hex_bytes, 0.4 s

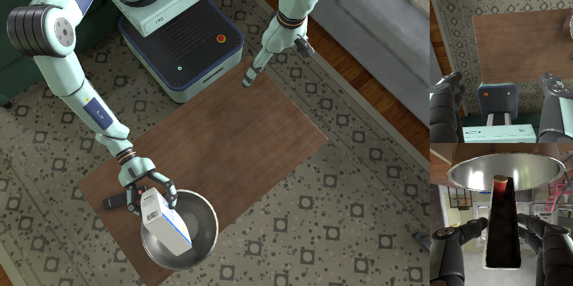R -166 894 18, 54 16 -83, 84 -10 53, 54, tips 0 -38 176, 15 38 177, -15 38 177. L 160 688 405, 0 100 0, -77 0 -63, 152, tips 0 92 177, 15 -91 178, -15 -91 178. Camera 1114, 0 97 25, 100 0 0

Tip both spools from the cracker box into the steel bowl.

800800800800800800BED800800800800800800800800800800800800800800800000800800800800800800800800800
